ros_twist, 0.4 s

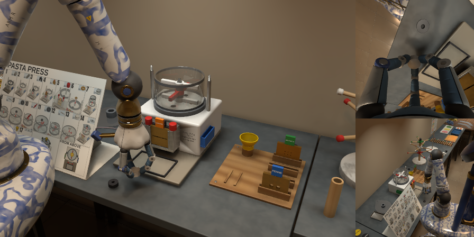R 231 -285 70, 0 0 -100, 97 -24 0, 20, tips 0 -18 145, 14 9 145, -16 9 145. Base. Camera -490 -583 654, 85 21 -48, 23 -97 -2

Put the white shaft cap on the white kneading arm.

twist: {linear: {x: 0.119, y: -0.022, z: 0.204}, angular: {x: 0.01, y: -0.02, z: 0.00}}
gripper: {position: 0.005}
thumb: {thumb_x: 0.000, thumb_y: 0.000, thumb_z: 0.000}
index: {index_x: 0.000, index_y: 0.000, index_z: 0.000}
middle: {middle_x: 0.000, middle_y: -0.003, middle_z: -0.003}
cmd_vel: {linear: {x: 0.000, y: 0.000}, angular: {z: 0.000}}
